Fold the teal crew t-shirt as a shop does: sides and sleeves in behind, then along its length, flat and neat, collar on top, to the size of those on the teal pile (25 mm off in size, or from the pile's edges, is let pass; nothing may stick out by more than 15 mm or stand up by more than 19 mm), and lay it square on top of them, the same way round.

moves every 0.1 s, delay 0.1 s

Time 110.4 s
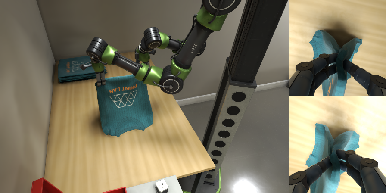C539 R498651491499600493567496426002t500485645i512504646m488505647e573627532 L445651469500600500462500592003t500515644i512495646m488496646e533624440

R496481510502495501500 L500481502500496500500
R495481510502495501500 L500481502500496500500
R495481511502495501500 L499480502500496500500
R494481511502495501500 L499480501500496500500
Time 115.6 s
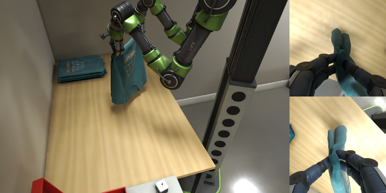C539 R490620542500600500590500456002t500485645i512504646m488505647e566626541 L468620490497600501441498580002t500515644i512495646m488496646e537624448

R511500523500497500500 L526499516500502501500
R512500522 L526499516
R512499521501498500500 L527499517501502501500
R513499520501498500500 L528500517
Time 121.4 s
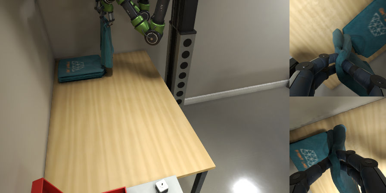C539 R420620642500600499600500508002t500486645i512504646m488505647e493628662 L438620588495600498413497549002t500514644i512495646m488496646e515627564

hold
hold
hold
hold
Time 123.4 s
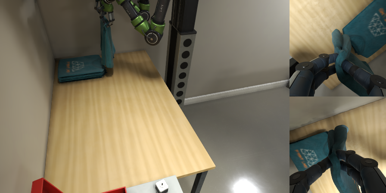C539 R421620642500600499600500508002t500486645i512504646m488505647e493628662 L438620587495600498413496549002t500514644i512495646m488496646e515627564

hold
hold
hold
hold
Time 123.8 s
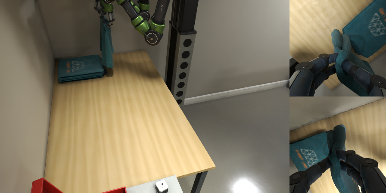C539 R421620642500600499600500508002t500486645i512504646m488505647e493628662 L438620587495600498413496549002t500514644i512495646m488496646e515627564

hold
hold
hold
hold
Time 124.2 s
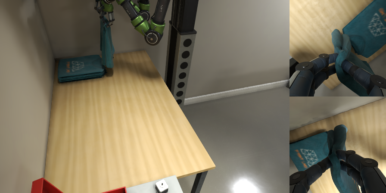C539 R421620642500600499600500508002t500486645i512504646m488505647e493628662 L438620587495600498413496549002t500514644i512495646m488496646e515627564

hold
hold
hold
hold
hold
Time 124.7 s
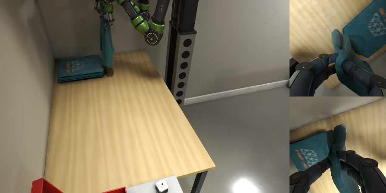C539 R421620642500600499600500508002t500486645i512504646m488505647e493628662 L438620587495600498413496549002t500514644i512495646m488496646e515627564

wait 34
R501501500 L501501500
R501502500 L501502500
R501505501 L501506500
R501508501 L501509501
R501512502 L501512501
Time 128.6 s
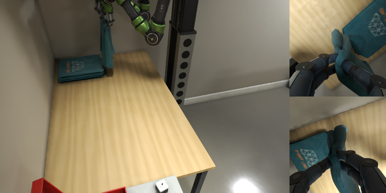C539 R421622642500600500600500508002t500486645i512504646m488505647e495628662 L438622588495600498413497549002t500514644i512495646m488496646e516627564

R500515502 L500514502
R499516502 L499516502500499500500
R499516502 L499517502
R499514502501500501500 L498515501
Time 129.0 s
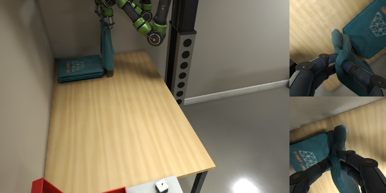C539 R420627643500600499600500508002t500486645i512504646m488505647e498628664 L438627588495600498413497548002t500514644i512495646m488496646e519627563

R498512501 L497511500500499501500
R496508500 L496508499501498500500
R494506499 L494506499
R491504498 L490504497501498500500
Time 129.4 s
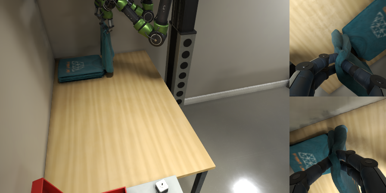C539 R419631643500600500600500508002t500486645i512504646m488505647e501629665 L436631588496600499412497547002t500514644i512495646m488496646e521628562

R488503497 L487503496500497500500
R485502495 L485502495500497499500
R482502494 L483502494500497499500
R481502493 L481502493
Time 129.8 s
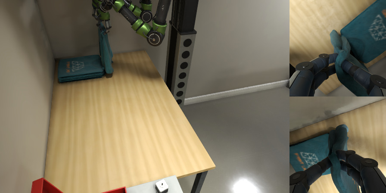C539 R413633641500600500600500508002t500486645i512504646m488505647e497628663 L430633587497600499410498544002t500514644i512495646m488496646e517627563

R480502493 L481502493501498500500
R481502493 L481502493501497499500
R482502493 L482503493
R484503494 L483504494500497500500
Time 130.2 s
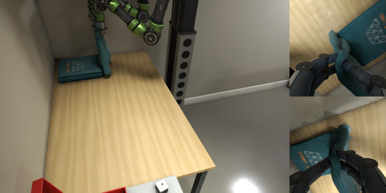C539 R406634639500600500600500508002t500486645i512504646m488505647e491627661 L423634584498600500409499541001t500514644i512495646m488496646e511626563

R485505495 L485505494500497500500
R486506495 L487505494500497500500
R487507495 L488507495500497499500
R488509495 L488509496500497500500
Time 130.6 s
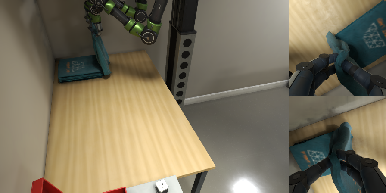C539 R401636637500600500600500508002t500486645i512504646m488505647e488627660 L418636583499600500408499539001t500514644i512495646m488496646e508625563

R488510496500499500500 L487510496500497500500
R489510496 L489511496500497500500
R490510497 L490510496
R492509497 L492509497501498500500
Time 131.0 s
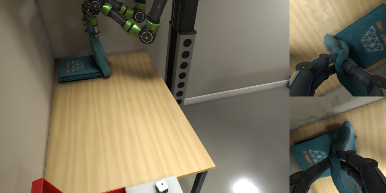C539 R396640636500600500600499509002t500486645i512504646m488505647e485626660 L413640581500600500406500535001t500514644i512495646m488496646e506624563

R494507498500499501500 L494507497501498500500
R497504498 L497504498
R499502499 L498502499
R500501500
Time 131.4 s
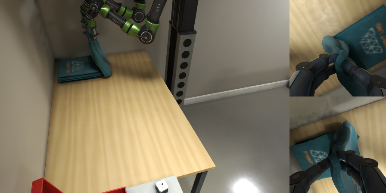C539 R394642635500600500600500510002t500486645i512504646m488505647e485626659 L411642580500600500406500534001t500514644i512495646m488496646e505624563

L500500500
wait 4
L502499500
hold
hold
hold
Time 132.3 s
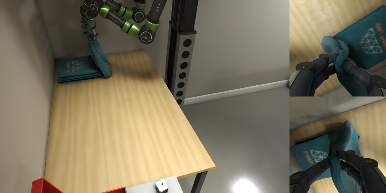C539 R393642635500600500600500510002t500486645i512504646m488505647e485626659 L411643580500600500406500534001t500514644i512495646m488496646e505624563

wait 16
R500500499 L500500499
R499501499 L499501499
R497503498 L497503498500499500500
R494505498 L495505498
R491508497 L492508497
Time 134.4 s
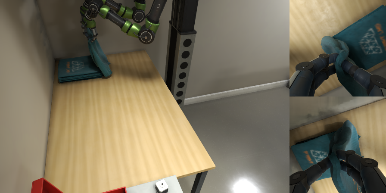C539 R393643635500600500600500510002t500486645i512504646m488505647e484626659 L410643580500600500406500533001t500514644i512495646m488496646e504624563

R489510496 L489510496500499500500
R487512496 L487512495
R486513495499501500500 L486514495500498500500
R485513495 L485514495
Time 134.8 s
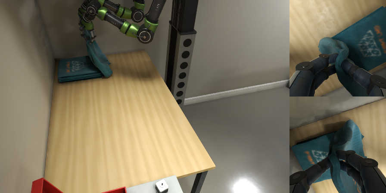C539 R389647634500600501600500510002t500486645i512504646m488505647e482626659 L406647579500600500405500532001t500514644i512495646m488496646e502623563

R484513495 L485514495
R484513495 L485514495499499501500
R485514495 L485514495
R485514495 L485514495500498501500
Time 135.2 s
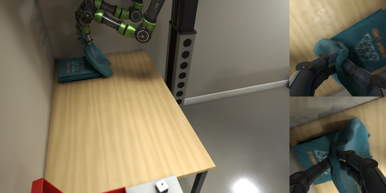C539 R383652632500600500600500509002t500486645i512504646m488505647e478624658 L400652577501600500405500531001t500514644i512495646m488496646e499622563

R485513495 L485514495
R485514495 L485514494500498500500
R485514495 L485513494
R484514495 L485513494
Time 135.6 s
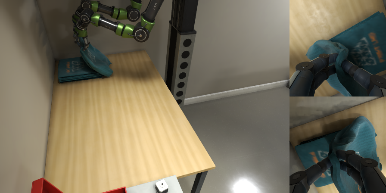C539 R376658630500600500600500509002t500486645i512504646m488505647e474623656 L393658575500600500404500529001t500514644i512495646m488496646e494620563

R485513495 L486514495500499501500
R485512496 L486513496500498501500
R487511496500501501500 L487512496
R489510497 L489509496
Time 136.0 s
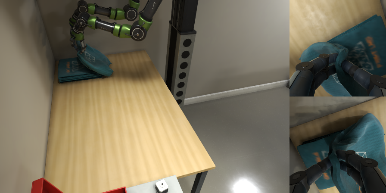C539 R371662628500600500600500509002t500486645i512504646m488505647e470621655 L389663574500600500404500528001t500514644i512495646m488496646e491619562

R492507497 L492507497
R495505498 L495505498
R497503498 L497503498
L499501499
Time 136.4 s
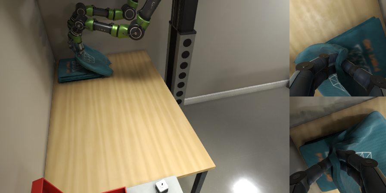C539 R367666627500600500600500508002t500486645i512504646m488505647e467620654 L385666573500600500404500527001t500514644i512495646m488496646e488617562

hold
hold
L501499500500499500500
hold
hold
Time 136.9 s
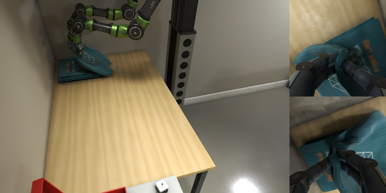C539 R367666627500600500600500508002t500486645i512504646m488505647e467620654 L384666572500600500404500527001t500514644i512495646m488496646e488617562

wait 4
R501498500
hold
Re496503499 Le498504500
Re496507499 Le498508500
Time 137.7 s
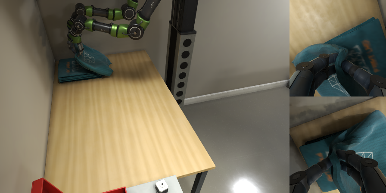C539 R367666627500600500600500508002t500486645i512504646m488505647e467620654 L384666572500600500404500526001t500514644i512495646m488496646e488617562

Re496511499 L501498499e497511500
Re495512499 Le497512500
R501498500e495513499 Le496514500
Re494515498 Le496516500
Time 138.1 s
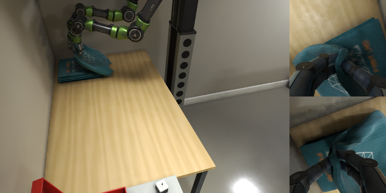C539 R367666627500600500600500508002t500486645i512504646m488505647e467623654 L384666572500600500404500526001t500514644i512495646m488496646e487620562

Re494517498 Le495518500
Re493519498 Le494519500
Re492520498 Le494520500
Re492520498 L501498500e493521500
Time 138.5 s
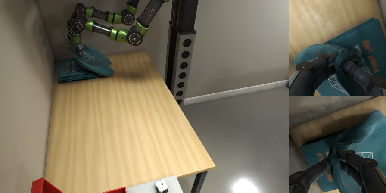C539 R367666627500600500600500508002t500486645i512504646m488505647e465632653 L384666572500600500404500526001t500514644i512495646m488496646e486629562

Re491520497 Le492521500
Re490520497 Le492521500
Re490520497 Le492521500
Re490520497 Le491520500
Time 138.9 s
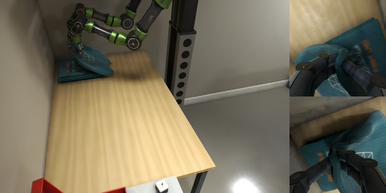C539 R367666627500600500600500508002t500486645i512504646m488505647e463639653 L384666572500600500404500526001t500514644i512495646m488496646e484636562

Re489519497 Le491520500
Re489519497 L501499500e490519500
Re489519497 Le490519500
Re489519497 Le490519500
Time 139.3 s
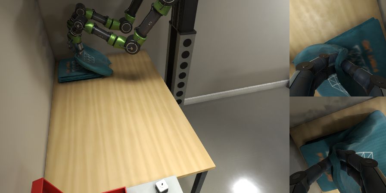C539 R367666627500600500600500508002t500486645i512504646m488505647e460647652 L384666572500600500404500526001t500514644i512495646m488496646e481644563

Re488518497 Le490519500
Re488517497 Le490517500
Re489515497 Le491515500
Re491512497 Le492512500
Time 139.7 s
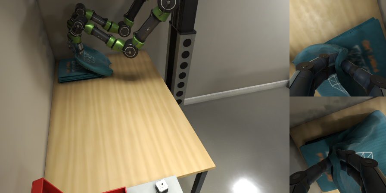C539 R367666627500600500600500508002t500486645i512504646m488505647e457652651 L384666572500600500404500526001t500514644i512495646m488496646e479649563

R502500500e492509498 L501499500e493509500
Re494507498 L502500500e494507500
Le496506500
hold
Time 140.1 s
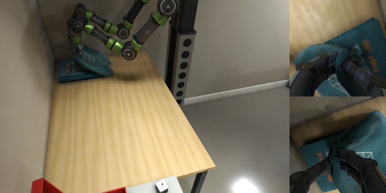C539 R367666627500600500600500508002t500486645i512504646m488505647e455657650 L384666572500600500404500526001t500514644i512495646m488496646e476654563

hold
hold
hold
hold
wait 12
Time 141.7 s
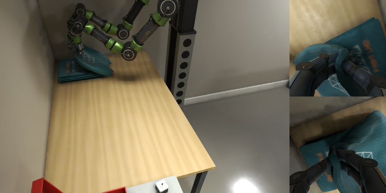C539 R367666627500600500600500508002t500486645i512504646m488505647e454657650 L384666572500600500404500526001t500514643i512495646m488496646e476654563

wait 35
R500500499 L500500499
R499501499 L499501499
R497503498 L497503498
R495505498 L495506498
R492508497 L492508497500499500500
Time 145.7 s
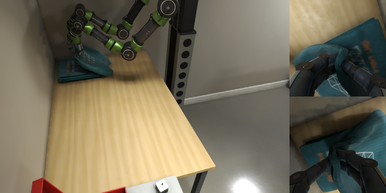C539 R366667627500600500600500508002t500486645i512504646m488505647e454657650 L383667572500600500404500526001t500514643i512495646m488496646e476654563

R490510497500499500500 L490510497
R488512496 L488512496500498501500
R487513496 L487513495
R487513495 L487514495
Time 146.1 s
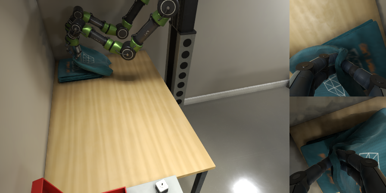C539 R362671626500600500600500508002t500486645i512504646m488505647e453656650 L379671571500600500403500525001t500514643i512495646m488496646e475653562

R487513495 L487514495500499500500
R487514495500499501500 L487514496500498500500
R487514496 L487513495
R486514496 L486514495
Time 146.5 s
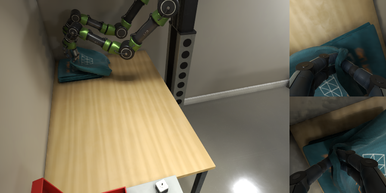C539 R356677624500600500600500509002t500486645i512504646m488505647e451654649 L373677569501600500403501523001t500514643i512495646m488496646e472651562

R486513496500499500500 L486514495500499501500
R486513495 L486514495500498501500
R487514495 L487514495
R487514495 L487514495
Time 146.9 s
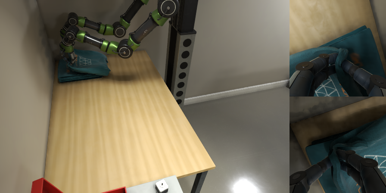C539 R351682622501600500600499510002t500486645i512504646m488505647e448652648 L369682568500600500402500522001t500514643i512495646m488496646e470649561

R487514495500499501500 L487513495500499501500
R487513495 L486513495500498501500
R486513495 L487514496
R487513496 L487513496
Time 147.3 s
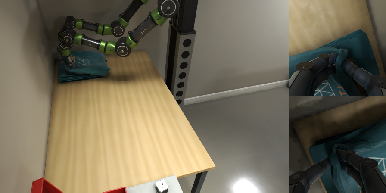C539 R346687621500600500599500511002t500486645i512504646m488505647e445650647 L363687566500600500402500520001t500514643i512495646m488496646e467646561

R488512496 L489512496500499500500
R491509497 L490509496
R493507497500499500500 L493507497501499501500
R495505498 L496505498
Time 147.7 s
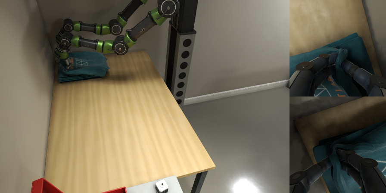C539 R342692619500600500599500511002t500486645i512504646m488505647e442646646 L359692565501600500402501519001t500514643i512495646m488496646e463642560

R497502499 L497503499500499501500
hold
hold
hold
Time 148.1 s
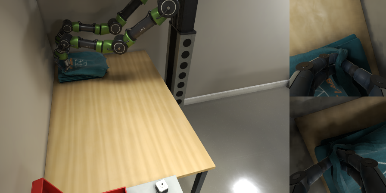C539 R341693619501600500599499511002t500486645i512504646m488505647e441645646 L358693564500600500402500518001t500514643i512495646m488496646e462641560

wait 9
R500500499
L500500499
R498501499 L498500499
R497501499500499501500 L497501498500499500500
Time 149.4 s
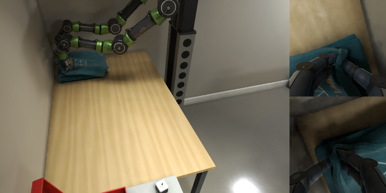C539 R340693619501600500599499511002t500486645i512504646m488505647e440645646 L358693564500600500402500518001t500514643i512495646m488496646e462641560

R496501499 L497502498
R496501498 L496502498
R495502498 L496502498500499500500
R495502498499499500500 L495501498
